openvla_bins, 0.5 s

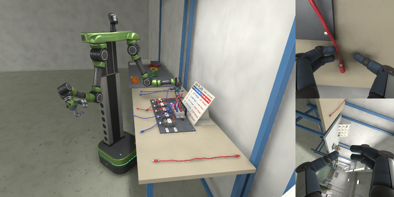R -422 76 1123, 87 34 -36, 32 -94 -11, 24, tips 0 -21 130, 12 20 130, -12 20 131. L 350 -10 1998, 7 93 37, -6 -37 93, 41, tips 0 29 129, 12 -28 131, -12 -29 131. Base. Camera 804, 0 -91 -40

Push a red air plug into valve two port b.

128 128 128 128 128 128 49 128 128 128 128 128 128 128 128 128 127 96 114 128 128 128 68 128 124 128 128 133 128 128 132 128 128 128 128
